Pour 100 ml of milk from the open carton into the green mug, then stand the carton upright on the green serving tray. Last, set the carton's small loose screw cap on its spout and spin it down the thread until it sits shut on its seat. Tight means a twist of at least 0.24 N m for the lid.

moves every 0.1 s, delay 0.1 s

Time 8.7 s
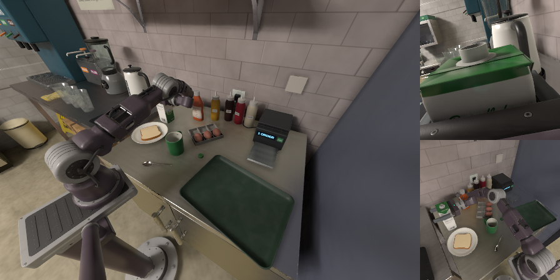C542 R415586460415501552552500585076e462547379

hold
R499500500501500500460
R499500500501500500460
R499500500500500501460
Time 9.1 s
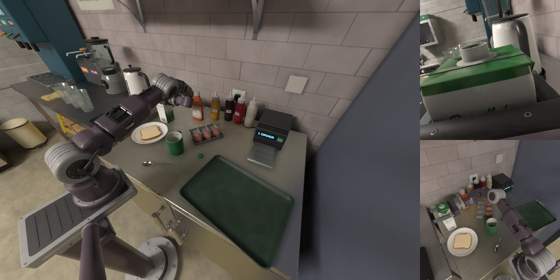C542 R415586460415501552552500585076e462547379

hold
hold
R500500501500500500460
R500501501500500500490
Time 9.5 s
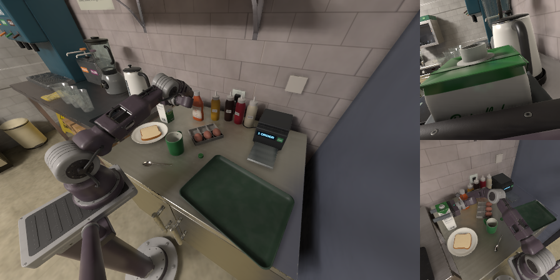C542 R415586460415500552552500585063e462547379

R500501500501500500490
R500501500501500500490
hold
hold
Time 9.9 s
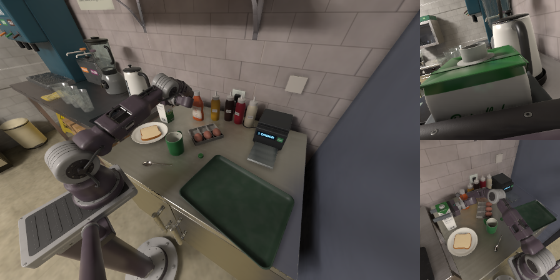C542 R415586460415500552552500585063e462547379

hold
hold
hold
hold
